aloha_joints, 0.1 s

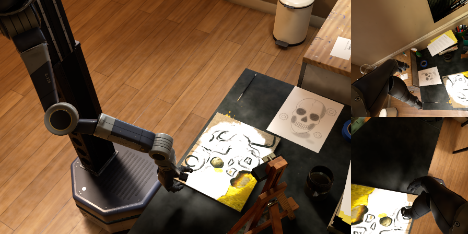R joints 25 45 -81 43 57 -59 132, 550 -146 842, 26 64 -72, -27 -67 -69, 54, tips 15 13 125, 23 81 125, 6 83 125, -10 40 66, -21 39 59. L joints 39 92 -51 80 53 -104 43, 589 268 1383, 0 0 -100, -95 -31 0, 96, tips 15 12 123, 21 -106 124, 4 -106 125, -13 -107 122, -28 -104 102. Torso joints 784. Camera 982 -722 2067, -38 50 -78, 84 53 -7
[0.680, 1.610, -0.894, 1.392, 0.921, -1.817, 0.752, 1.00, 0.015, 0.012, 0.123, 0.021, -0.106, 0.124, 0.004, -0.106, 0.125, -0.013, -0.107, 0.122, -0.028, -0.104, 0.102, 0.444, 0.794, -1.412, 0.746, 0.999, -1.034, 2.303, 0.56, 0.015, 0.013, 0.125, 0.023, 0.081, 0.125, 0.006, 0.083, 0.125, -0.010, 0.040, 0.066, -0.021, 0.039, 0.059, 0.784]

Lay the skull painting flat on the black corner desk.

[0.678, 1.611, -0.894, 1.388, 0.921, -1.816, 0.751, 1.00, 0.015, 0.012, 0.123, 0.021, -0.106, 0.124, 0.004, -0.106, 0.125, -0.013, -0.107, 0.122, -0.028, -0.104, 0.102, 0.577, 0.803, -1.419, 0.902, 1.015, -1.096, 2.287, 0.55, 0.015, 0.013, 0.125, 0.023, 0.081, 0.125, 0.007, 0.080, 0.126, -0.010, 0.040, 0.066, -0.021, 0.039, 0.059, 0.783]
